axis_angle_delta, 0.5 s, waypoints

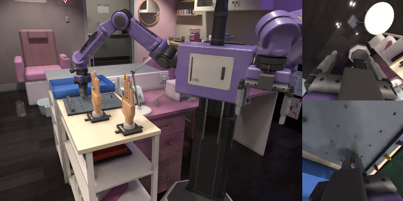R 243 -696 47, 0 0 -100, 99 12 0, 16. L 504 247 245, 0 0 -100, 0 -100 0, 94. Base. Camera 1115 268 475, -81 -47 -35, -51 86 2

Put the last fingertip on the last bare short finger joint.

right position: 6.1 10.6 15.1; rotation: 0.00 0.00 -1.00 16.8; gripper: 0.0
left position: 0.0 0.1 0.0; rotation: -0.99 -0.15 -0.02 0.1
base: 0.0 0.0 0.0
